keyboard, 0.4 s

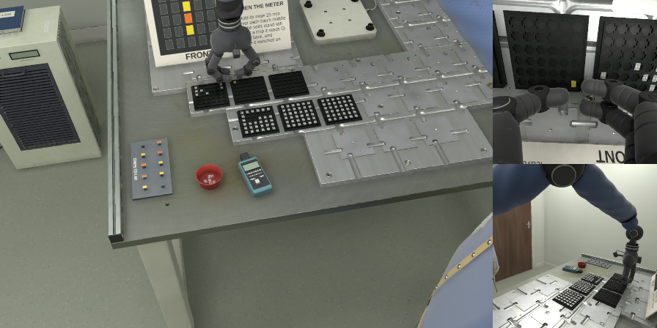R -71 1006 1153, 0 100 0, -99 0 -16, 13, tips 0 -18 159, 15 17 160, -15 17 160. Base. Camera 1046, -3 77 63, 100 3 0

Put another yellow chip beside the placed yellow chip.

> r3 s1 x1
